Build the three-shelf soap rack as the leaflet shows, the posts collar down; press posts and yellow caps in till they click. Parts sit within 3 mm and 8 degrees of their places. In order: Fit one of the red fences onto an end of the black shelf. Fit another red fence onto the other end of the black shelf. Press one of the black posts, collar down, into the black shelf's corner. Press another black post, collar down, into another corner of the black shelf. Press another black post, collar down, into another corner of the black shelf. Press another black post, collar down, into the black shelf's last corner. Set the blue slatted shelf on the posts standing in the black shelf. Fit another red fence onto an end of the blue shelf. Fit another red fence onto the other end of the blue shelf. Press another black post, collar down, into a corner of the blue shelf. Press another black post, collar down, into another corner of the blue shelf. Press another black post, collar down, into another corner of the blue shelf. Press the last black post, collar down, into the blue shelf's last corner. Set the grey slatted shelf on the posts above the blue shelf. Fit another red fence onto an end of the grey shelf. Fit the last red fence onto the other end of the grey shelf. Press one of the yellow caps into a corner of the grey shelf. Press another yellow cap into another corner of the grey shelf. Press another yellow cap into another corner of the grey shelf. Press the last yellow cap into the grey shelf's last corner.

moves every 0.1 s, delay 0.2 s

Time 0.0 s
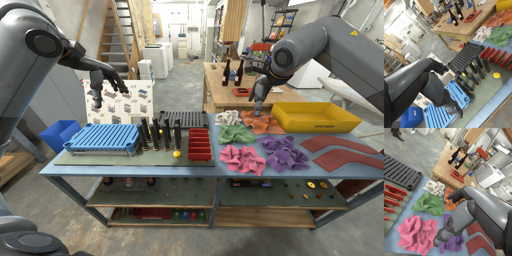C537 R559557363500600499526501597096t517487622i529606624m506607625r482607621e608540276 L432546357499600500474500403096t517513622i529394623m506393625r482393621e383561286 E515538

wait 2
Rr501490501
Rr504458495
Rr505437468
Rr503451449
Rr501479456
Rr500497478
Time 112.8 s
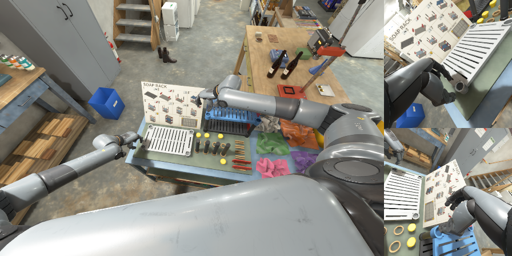C559 R515643370498600499430499572048t517514623i526579625m506579624r487540566e602576299 L415687337500600500451500413019t516478623i526429625m506456575r487460566e382585248 E490559

R492513470500518499500e498526481
R493515470500518499500e495527480
R493517468500518499500e493528479
R494519467500518499500e491528479
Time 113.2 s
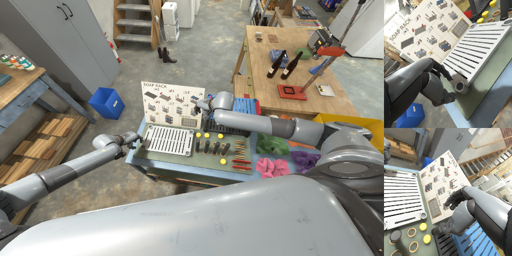C559 R512648359498600499449500586048t517514623i526579625m506579624r487540566e601587291 L415687337500600500451500413019t516478623i526429625m506456575r487460566e382585248 E490559

R494520467500518499500e490527478
R494519468500516500500e489524479
R495517472500514500500
R497515480500511499500
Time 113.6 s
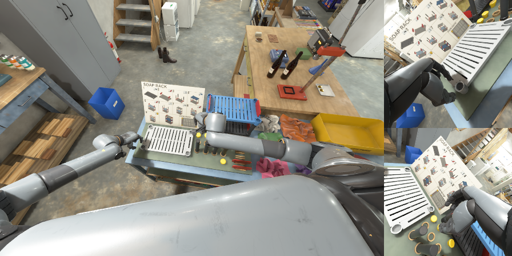C558 R509656344499600499474501597048t517514623i526579625m506579624r487540566e597599281 L415687337500600500451500413019t516478623i526429625m506456575r487460566e382585248 E490559

R498513487500507499500
R499512493500503499500
R500510497
R500507499
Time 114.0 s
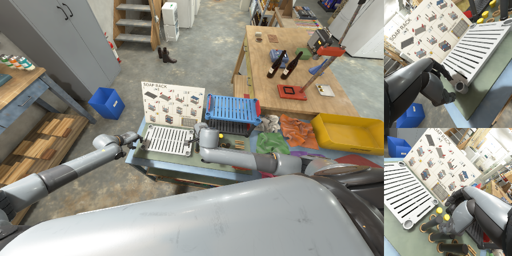C558 R508663336500600499488501599048t517514623i526579625m506579624r487540566e594604276 L415687337500600500451500413019t516478623i526429625m506456575r487460566e382585249 E490559

R500504499
hold
hold
hold
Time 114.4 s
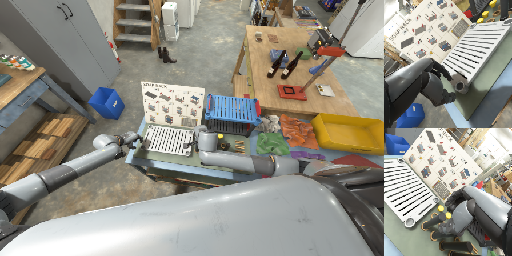C559 R508665335500600499488501599048t517514623i526579625m506579624r487540566e593604276 L415687337500600500451500413019t516478623i526429625m506456575r487460566e382585248 E490559

R500505500t500506500i500495500m500495500
R499510499
R499513499t500505500i500495500m500495500
R500515499t500504500i500495500m500495500
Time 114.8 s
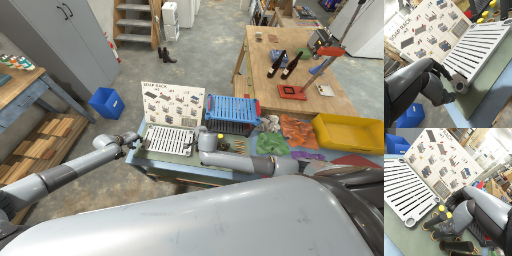C559 R507668335500600499488501599039t517519623i526575625m506575624r487540566e593605275 L415687337500600500451500413019t516478623i526429625m506456575r487460566e382585248 E490559

R500514499t500503500i500495500m500495500
R500511500t500503500i500495500m500495500
R500506500t500503500i500495500m500495500
R500503500t500504500i500495500m500495500
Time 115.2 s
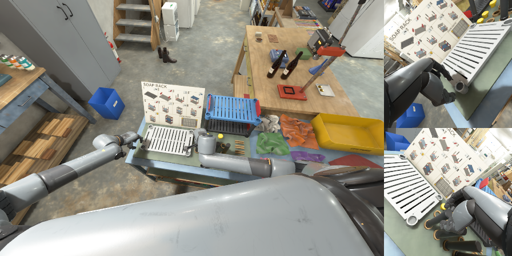C558 R508673335500600499488501599031t517522623i526570625m506569625r487540566e591606274 L415687337500600500451500413019t516478623i526429625m506456575r487460566e382585248 E490559

Rt500504500i500495500m500495500
Rt500504500i500495500m500495500
Rt500504500i500495500m500495500
Rt500499500i499495500m500500499
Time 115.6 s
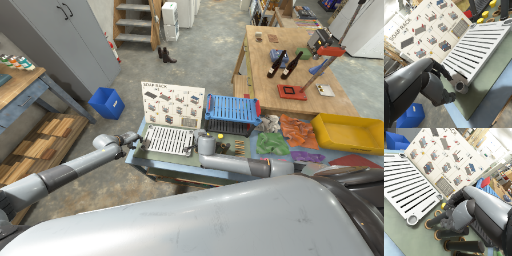C558 R508674335500600499488501599020t517526624i525563625m506563625r487540566e591607274 L415687337500600500451500413019t516478623i526429625m506456575r487460566e382585248 E490559

Rt501508498i500496499m500496498
R500495500t502522494i499491497m500491496r500500498
R501488501t503527491i499489495m500488495r500500497e504495505
R501476503r500500497
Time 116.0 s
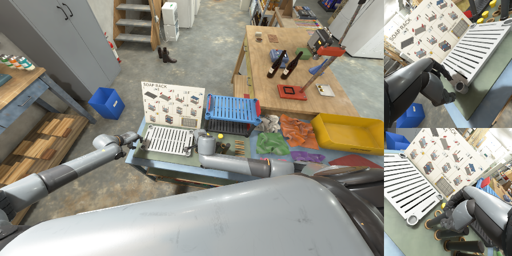C559 R508673335500600499488501599017t517528623i525561625m506562624r487540566e591606274 L415687337500600500451500413019t516478623i526429625m506456575r487460566e382585248 E490559

R500467508t502525491i499487495m500487495r500500497
R502465520r500500497
R503466533t503526490i499486495m500486494r500500497
R504466540r500500497e500486526
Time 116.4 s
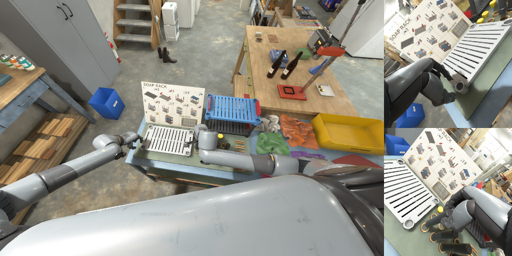C558 R508661340500600499488501599016t517529623i525561624m506562624r487540562e593603278 L415687337500600500451500413019t516478623i526429625m506456575r487460566e382585249 E490559

R504467541t503527490m500485494
R504467542t503529489i499484494m500484493r500501498
R504467541t503530488i499483494r500501498
R504467541t504531487m500483492
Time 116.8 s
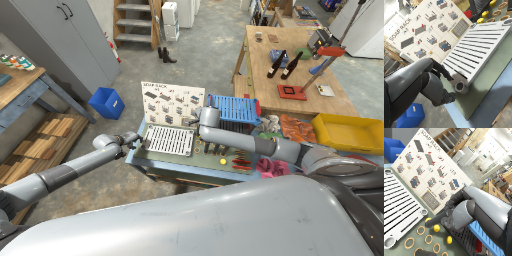C559 R510646357500600499488501599016t517529623i525561624m506562625r487541558e592598289 L415688337500600500451500413019t516478623i526429625m506456575r487460566e382585248 E490559

R504467541t504532487r500501499e494484524
R504468542t504533486i499483493e493482524
R505469543t504534485i499482492m500482491r500501499e491483523
R508469543501500501500e491483521
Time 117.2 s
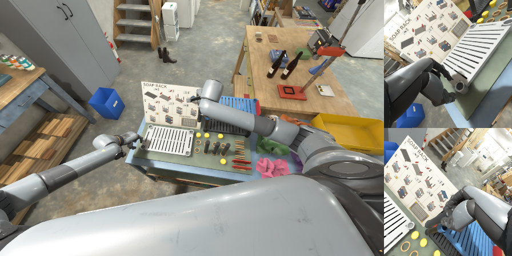C558 R511632376500600499488501599015t517529623i525561625m506562625r487542557e589591300 L415688337500600500451500413019t516478623i526429625m506456575r487460566e382585249 E490559

R511470542
R516472541
R520473541
R523475539
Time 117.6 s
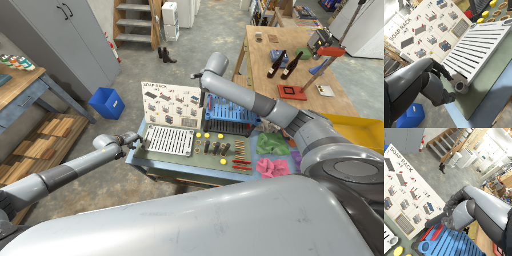C559 R516619395499600500488500599015t516530623i525560624m506562625r486543556e585583308 L415688337500600500451500413019t516478623i526429625m506456575r487460566e382585248 E490559

R524479537
R521489531
R517501523
R511516515
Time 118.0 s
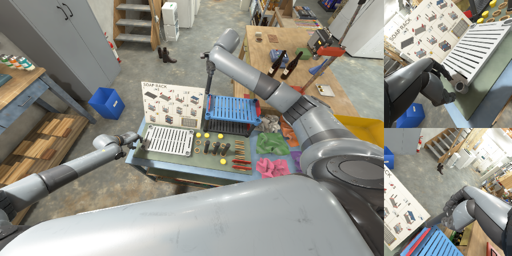C559 R526610411498600500488500599015t516530623i525560624m506562625r486543556e582576314 L415688337500600500451500413019t516478623i526429625m506456575r487460566e382585248 E490559

R507526508
R503523503
R501514501
R500507500
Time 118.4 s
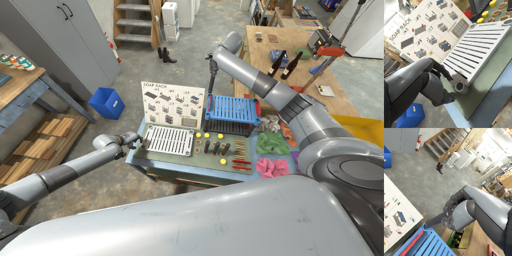C559 R529619416499600500488500599015t516530623i525560624m506562625r486543556e580578314 L415688337500600500451500413019t516478623i526429625m506456575r487460566e382585248 E490559

R500504500
hold
hold
hold
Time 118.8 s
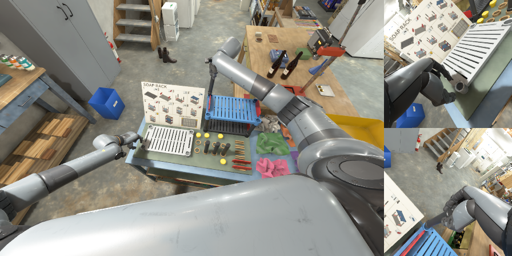C559 R529621416499600500488500599015t516530623i525560624m506562625r486543556e580579314 L415688337500600500451500413019t516478623i526429625m506456575r487460566e382585248 E490559

R500502499501500499500
R499504498501500498500
R498506498501500497500
R498507498501500497500
R499509499
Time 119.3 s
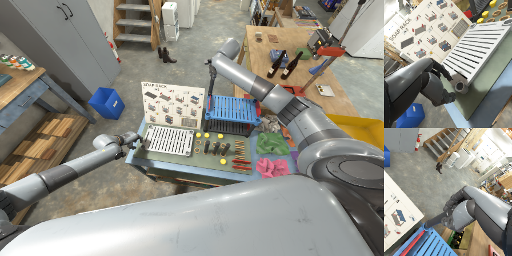C559 R529622416501600502488498599015t516530623i525560624m506562625r486543556e580580314 L415688337500600500451500413019t516478623i526429625m506456575r487460566e382585248 E490559

R500510500
R500513499
R499516499e499503499
R500515500
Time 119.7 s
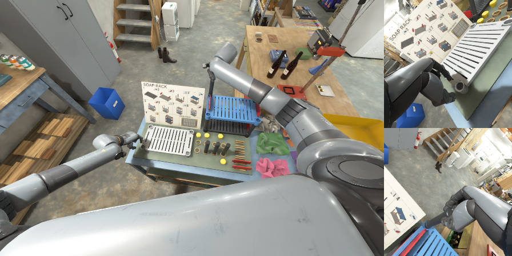C559 R529626415503600502488498599015t516530623i525560624m506562625r486543556e579582313 L415688337500600500451500413019t516478623i526429625m506456575r487460566e382585248 E490559

R501516499
R501517500
R500515500
R500510500
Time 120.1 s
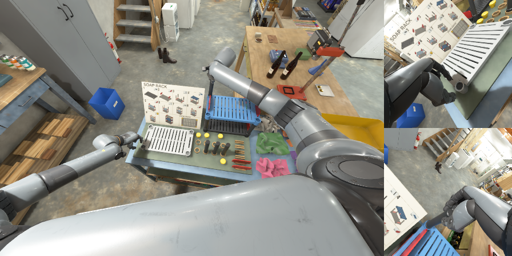C558 R529628417503600504488497599015t516530623i525561624m506562625r486543556e579582315 L415687337500600501451500413019t516478623i526429625m506456575r487460566e382585250 E490559

R500505500
R500501500
R500498500
R500496500
